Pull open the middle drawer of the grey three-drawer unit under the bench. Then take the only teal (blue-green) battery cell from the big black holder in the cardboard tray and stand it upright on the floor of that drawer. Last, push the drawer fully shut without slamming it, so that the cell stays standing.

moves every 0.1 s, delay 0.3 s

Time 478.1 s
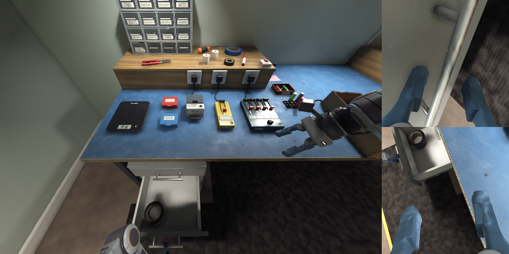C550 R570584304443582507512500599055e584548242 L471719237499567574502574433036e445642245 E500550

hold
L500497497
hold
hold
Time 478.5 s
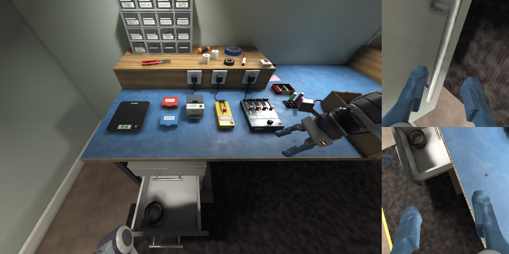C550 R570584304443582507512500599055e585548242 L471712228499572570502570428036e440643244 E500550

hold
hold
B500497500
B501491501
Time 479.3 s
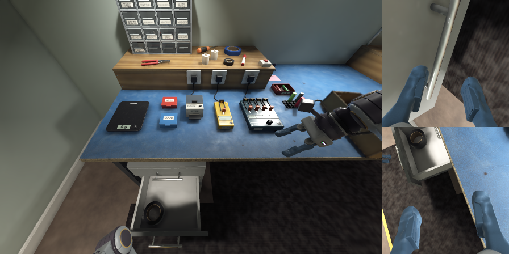C550 R570585304443582507512500599055e584548242 L471711227499572569502569428036e439643243 E500550

B504462505
B505457506
B505453507
B506448507
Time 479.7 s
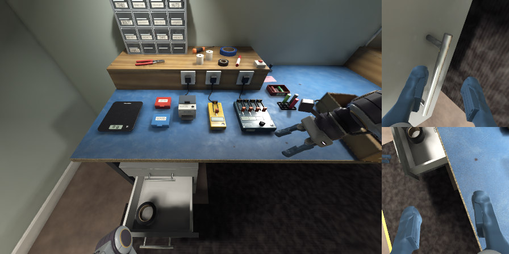C550 R570585304443582507512500599055e583548241 L471711228499572569502569428036e438643243 E500550

B506444508
B507440509
B507437509
B507434509
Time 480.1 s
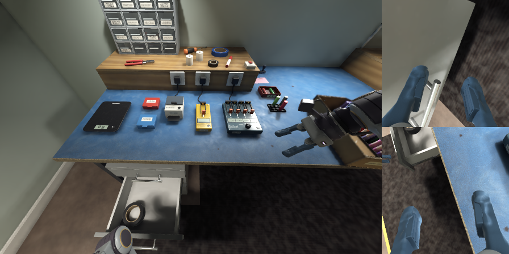C550 R570585304443582507512500599055e582548241 L471711227499572569502569428036e437643243 E500550

B507431509
B508429510
B509428510
B509428510
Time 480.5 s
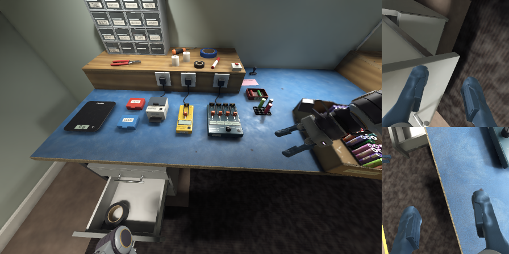C550 R570584304443582507512500599055e581548241 L471711228499572569502569428036e436643243 E500550

B508427510
B508427511
B508427510
B508429510
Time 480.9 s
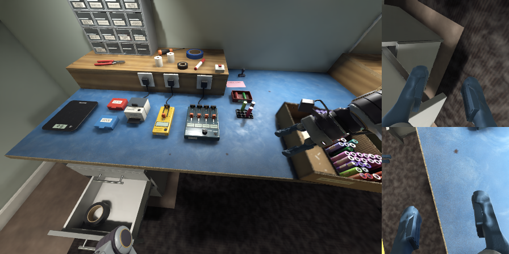C550 R570584304443582507512500599055e581548241 L471711228499572569502569428036e436643243 E500550

B508431510
B508433510
B507435509
B507438508
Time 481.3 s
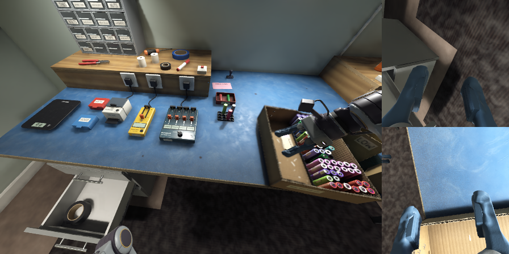C550 R570584304443582507512500599055e581548241 L472711228499572569502569428036e436643243 E500550

B506441508
B506445508
B506450507
B505455506
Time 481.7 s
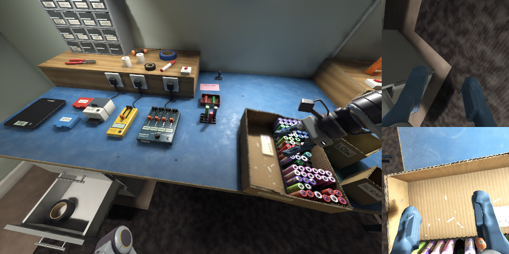C550 R570584304443582507512500599055e581548241 L472711227499572569502569428036e436643243 E500550

B504460506
B504464505
B503470504
B503476503
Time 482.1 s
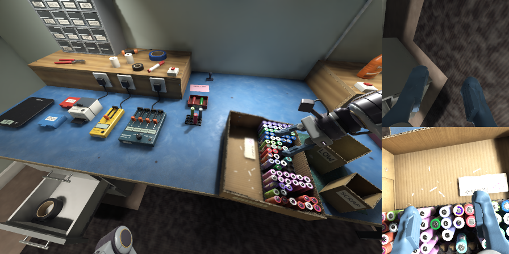C550 R570584304443582507512500599055e582548241 L472711228499572569502569428036e437643243 E500550

B502482503
B501488502
B500494501
hold
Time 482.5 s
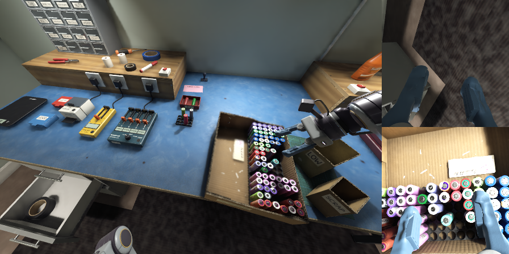C550 R570584304443582507512500599055e583548241 L472711228499572569502569428036e438643243 E500550

hold
hold
hold
hold
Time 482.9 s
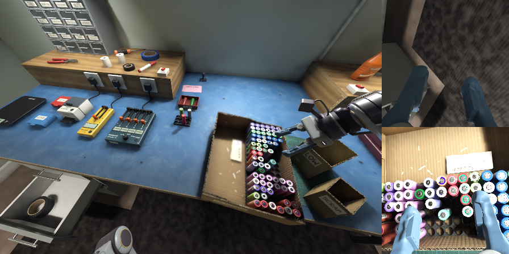C550 R570584304443582507512500599055e585548242 L472711227499572569502569428036e440643243 E500550

R500500500
hold
hold
hold
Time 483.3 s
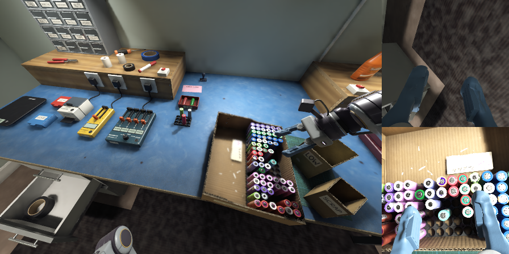C550 R570584304443582507512500599055e584548242 L471711228499572569502569428036e440643243 E500550

R501503498500500500471
R502508495500499500500
R504517491500498500500
R505525488500497500500
R506531488500497500500
R505533491e528516490
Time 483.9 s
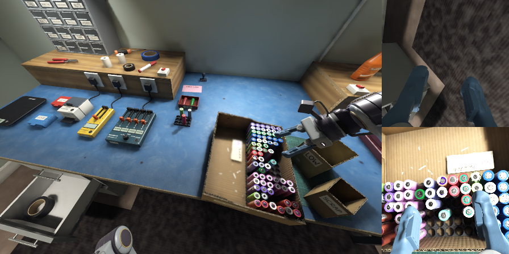C550 R570586304443582507512500599055e586549241 L471711228499572569502569428036e440643243 E500550

R503531495
R500527498500499500500
R500523499
R500521500
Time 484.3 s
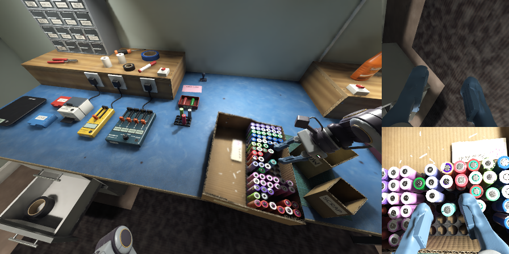C550 R572596300443582505508500600026e595553238 L471711228499572569502569428036e440643243 E500550

R501518500
R500513500
R500508500
hold
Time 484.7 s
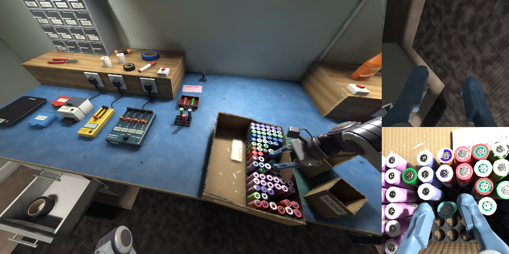C550 R572605299443582504507500600026e601558237 L471711228499572569502569428036e440643243 E500550

hold
hold
R500499500500500500474
hold
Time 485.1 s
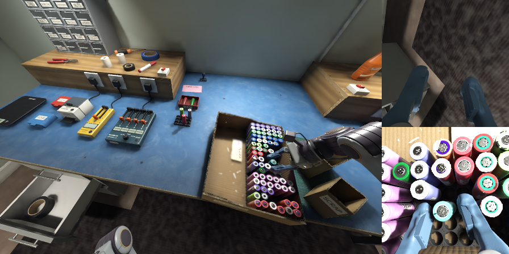C550 R572609299443582504507500600026e602560237 L471711228499572569502569428036e440643243 E500550

hold
hold
hold
hold
hold
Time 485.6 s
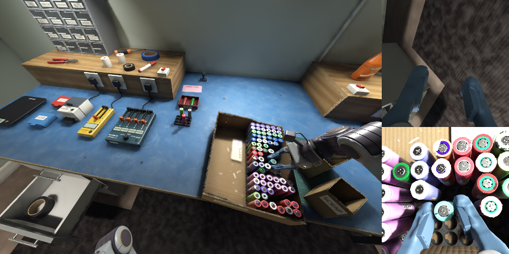C550 R572608299443582504507500600017e602560237 L471711228499572569502569428036e440643243 E500550

R500495500
R500489500
R500480500
R500472500
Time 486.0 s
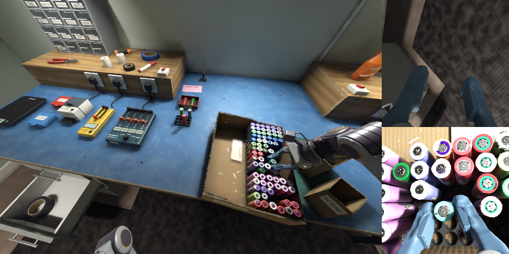C550 R572608299443582504507500600016e602560237 L471711228499572569502569428036e440643243 E500550

R500461500
R500453500
R498447500500501500500
R495446499500502501500
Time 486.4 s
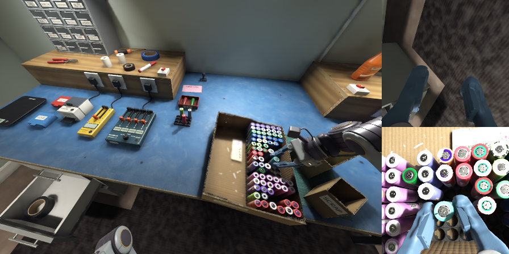C550 R572602299443582504508500600016e599557237 L471711228499572569502569428036e440643243 E500550

R484453495501506505500
R472463490501510509500e514497483
R466475486501512511500e538513478
R468483485501512511500e546524478
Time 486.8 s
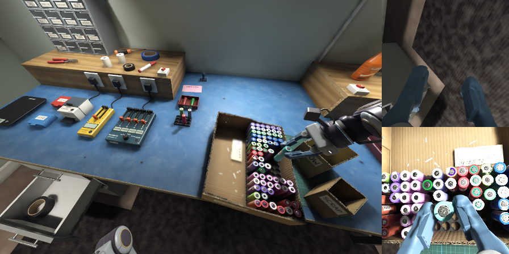C550 R572584299443582505509500600016e588547237 L471711228499572569502569428036e440643243 E500550

R476488489502510509500e538524483
R484491493502507507500
R491495496501504504500
hold
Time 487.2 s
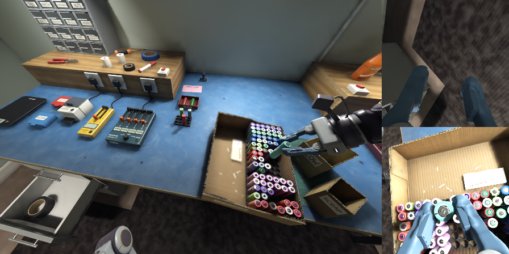C550 R561574295435575514522501598016e597549231 L471711228499572569502569428036e440643243 E500550

hold
hold
hold
B500503500
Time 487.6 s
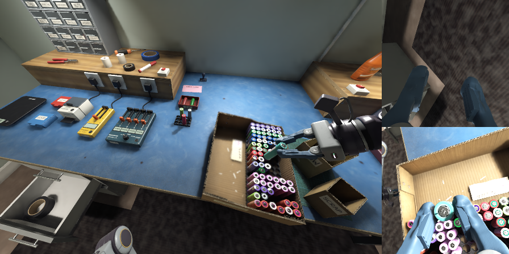C550 R557572293432571520528501596016e603554228 L471711228499572569502569428036e440643243 E500550

B499508499
B499514498
B498520497
B498526497
B497531496
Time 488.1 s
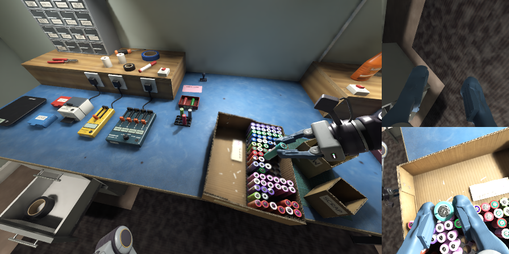C550 R557572293432571519528501596016e603554228 L472711228499572569502569428036e439643243 E500550

B497536495
B496541495
B496546494
B496550493
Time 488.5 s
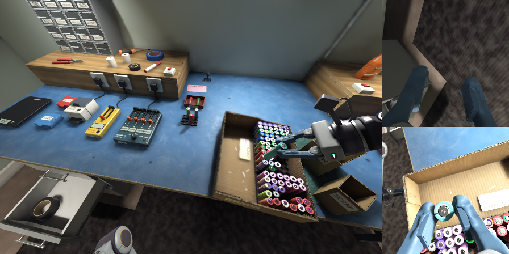C550 R557572293432571520528501596016e603554228 L472711228499572569502569428036e439643243 E500550

B496554493
B495558493
B494562492
B494565491
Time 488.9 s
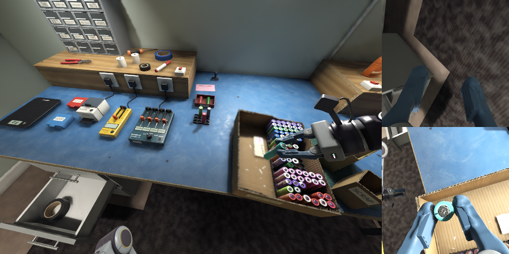C550 R557572293432571519528501596016e603554228 L472711227499572569502569428036e440643243 E500550

B495567491
B495569491
B494571491
B494573491
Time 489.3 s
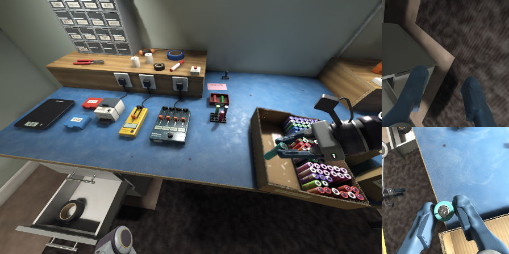C550 R557572293432571519528501596016e603554228 L472711227499572569502569428036e440643243 E500550

B494573491
B494573490
B494573490
B494573490
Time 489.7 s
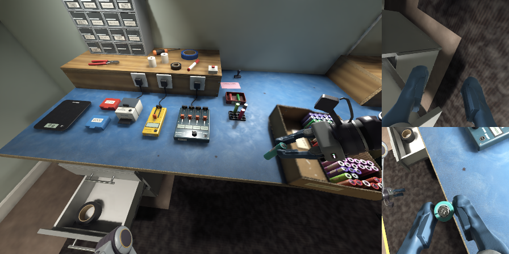C550 R557572293432571519528501596016e603554228 L472711228499572569502569428036e440643243 E500550

B494572491
B494571491
B494569491
B494566491
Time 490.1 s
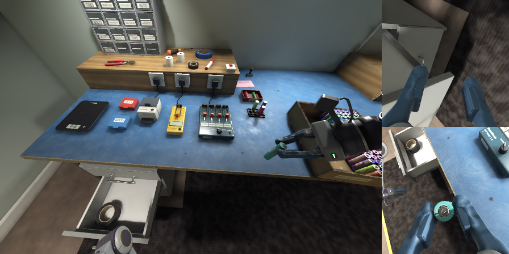C550 R557572293432571520528501596016e603554228 L472711228499572569502569428036e440643243 E500550

B494563492
B495560492
B496557493
B496553493
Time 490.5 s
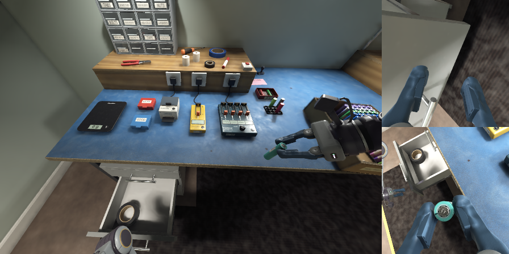C550 R556572293432571520528501596016e603554228 L471711228499572569502569428036e440643243 E500550

B496548494
B496543494
B496539495
B497534496
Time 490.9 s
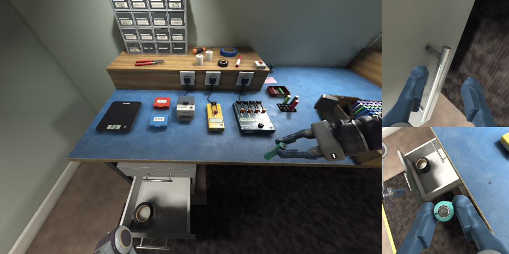C550 R556572293432571520528501596016e603554228 L471711228499572569502569428036e440643243 E500550

B498529496
B498523497
B498517498
B499511499
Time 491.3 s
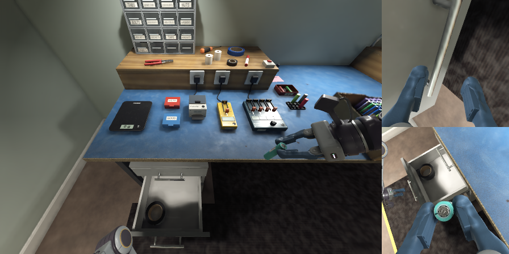C550 R556572293432571520528501596016e603554228 L471711227499572569502569428036e440643243 E500550

B499506499
hold
hold
R501500500
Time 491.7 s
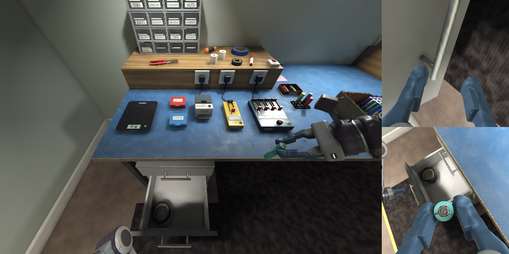C550 R556572293432571519528501596016e603554228 L471711227499572569502569428036e440643244 E500550

hold
hold
R496504499500501500500
R490509497
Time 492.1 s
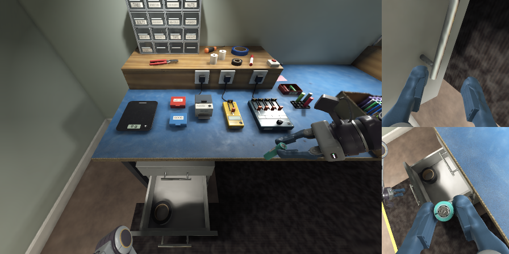C550 R557572293432571519528501596016e603554228 L472711228499572569502569428036e440643243 E500550

R481518495499503499500
R472526493499505499500
R463534490499507499500
R457539488500508500500
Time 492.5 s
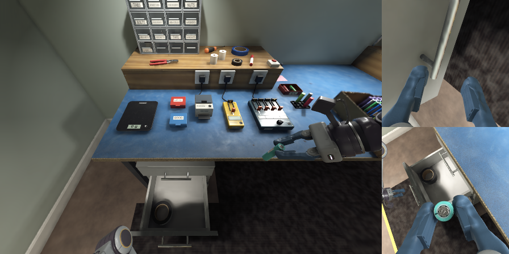C550 R555573293432571520529501596016e604555228 L471711228499572569502569428036e440643243 E500550

R454542487500508500500
R453543487499508500500
R454544488499508500500
R455546489499509499500
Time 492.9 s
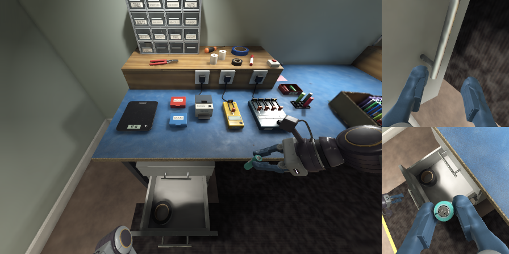C550 R543585290436573524536501593016e609562229 L471711228499572569502569428036e440643243 E500550

R458549491499509499500
R461552494498510499500
R466556497498511499500
R470558500499512498500
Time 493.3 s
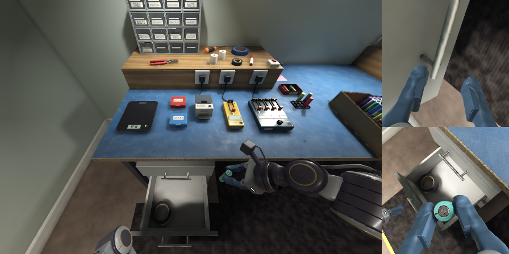C550 R526601286439574530546501589016e607565234 L471711228499572569502569428036e440643243 E500550

R475560503499513498500e466514538
R479562505498513498500e464519537
R481563507498514498500e462526536
R483563508499514497500e460530533
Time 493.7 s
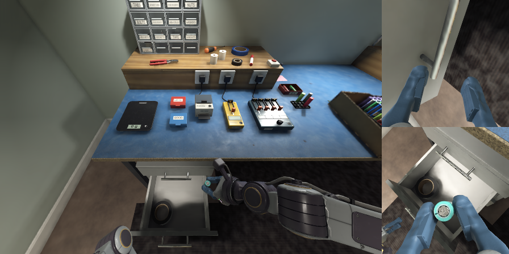C550 R513620285445575536557502582016e598565246 L471711228499572569502569428036e440643243 E500550

R483563509499514497500
R483563509499514497500
R483564508498514498500
R484564508499513498500
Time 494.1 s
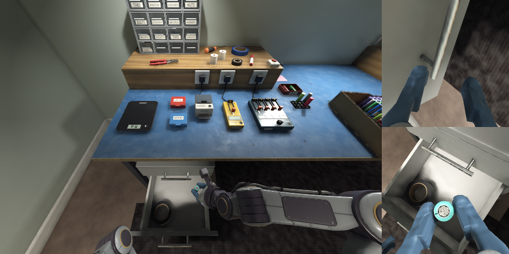C550 R506643287454578543570502571016e584574259 L471711228499572569502569428036e440643243 E500550

R485564507499513498500
R486563507499512498500
R488562506499510498500
R491561505499508498500
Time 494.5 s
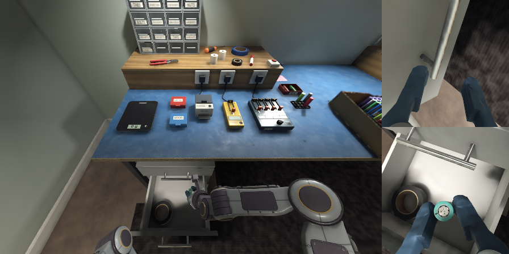C550 R500666290464580548581502558016e569588267 L471711228499572569502569428036e440643243 E500550

R494560503500506498500
R496560502500504499500
R498559500
R499556500
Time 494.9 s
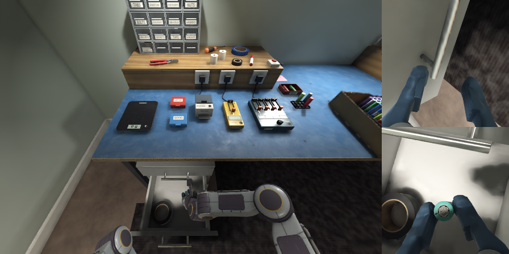C550 R495688293472582551588501547016e557604267 L471711228499572569502569428036e440643243 E500550

R500547500
R501536500
R501525500
R501518500
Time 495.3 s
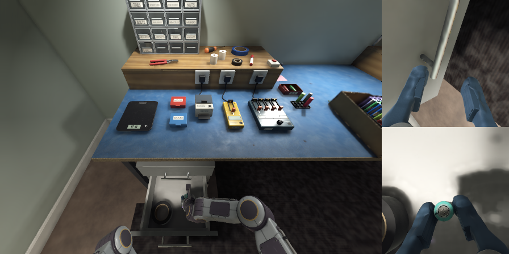C550 R494710293475582552590500543016e549619262 L471711228499572569502569428036e440643243 E500550

R500513500
R500510500
R500506500
hold
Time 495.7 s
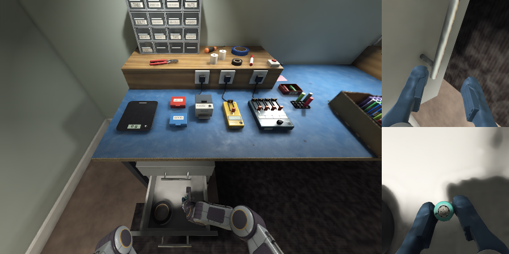C550 R494720293475582552590500544016e545627257 L471711228499572569502569428036e440643243 E500550

R501503500
hold
hold
R501503500500500500521
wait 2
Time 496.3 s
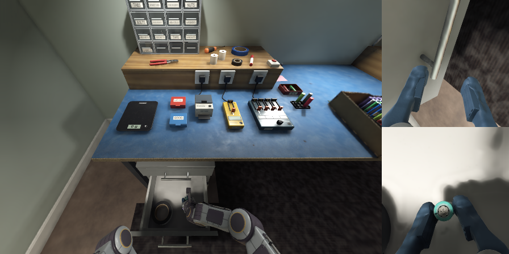C550 R494722293475582552590500544016e544629256 L471711228499572569502569428036e440643243 E500550

hold
hold
hold
R500496499
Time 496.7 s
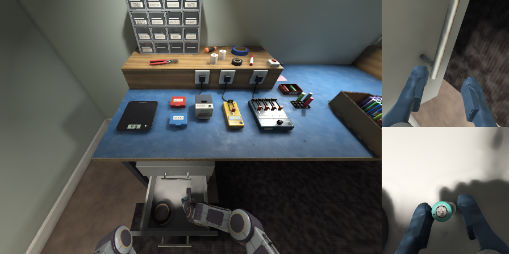C550 R494723293475582552590500544030e544629255 L471711227499572569502569428036e440643243 E500550

R500490498
R501480497e507483512
R503470496e511474517
R504462495e515470518 L502501501
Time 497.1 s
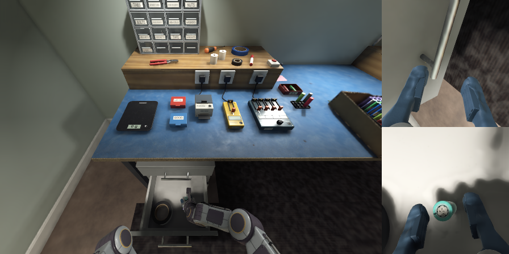C550 R494722293475582552590500544037e544629255 L471711228499572569502569428036e440643243 E500550

R504457494 L504502502501500500500
R504452493 L508504505502500500500
R504445492 L513506508504500500500
R511443490 L516508511505500500500
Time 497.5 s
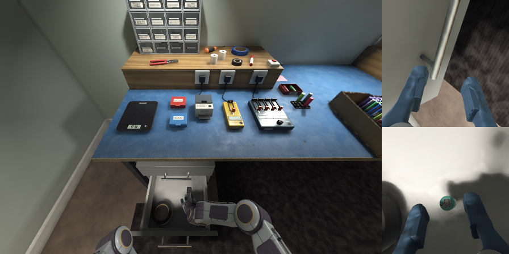C550 R495711291475581552590500544037e549621261 L472711228499572569502569428036e440643243 E500550

R522445489501499500500 L519509512505500500500
R537457487503499501512 L518509512504501500500
R550474487505498502500 L516509512504501500500
R558489487506497503518 L512509511
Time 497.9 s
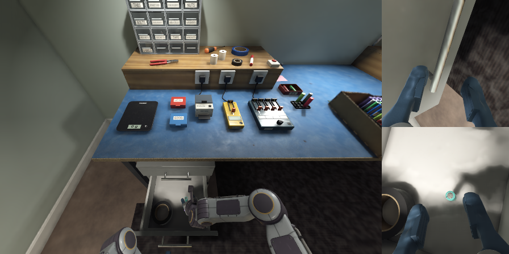C550 R497692288474581552590500544037e557609266 L476714231499568573502573432036e443644242 E500550

R562498487506497503500 L508509511502500500500
R564501487506498504512 L504509510
R564502487506498504500 L502509511
R563502488506498504510 L501509511
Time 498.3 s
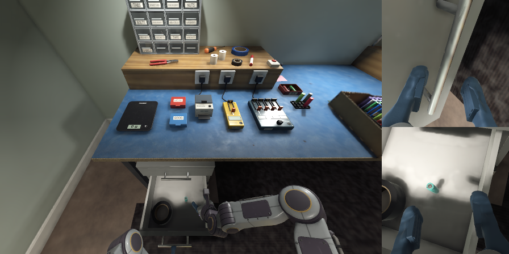C550 R515683283470577556588500547056e574600265 L482717235499565576501576435036e448645241 E500550

R560502489507498503500 L500509511
R550501491506498502504 L499508510
R536501494505498502500 L499507509
R522501497 L499505506
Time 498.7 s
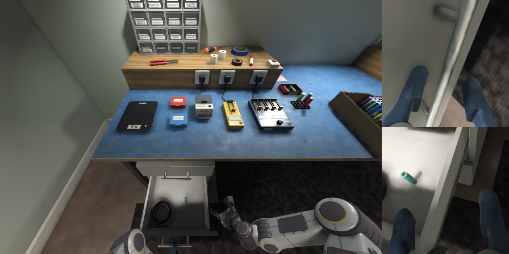C550 R537684278465572560587501549070e594597257 L482721239499565576501576435036e451645242 E500550

hold
hold
L500500500
hold
